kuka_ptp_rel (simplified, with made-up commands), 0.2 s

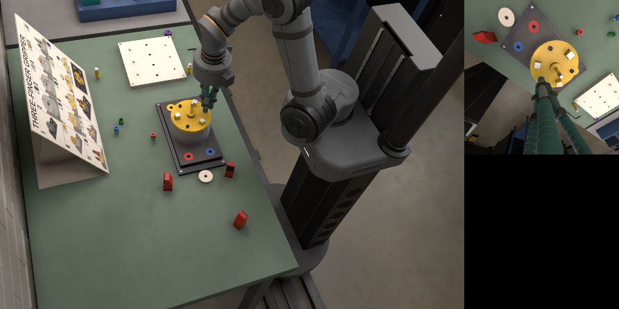R joints -35 93 21 125 -10 39 -155, 344 -162 130, 0 0 -100, 100 -7 0, 9. Torso joints 808. Base. Camera 679 626 1138, -28 -49 -82, -93 33 12

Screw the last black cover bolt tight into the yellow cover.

PTP_REL {A1 -0.06, A2 0.03, A3 0.08, A4 0.07, A5 0.05, A6 -0.18, A7 0.07}
GRIP(0.0)
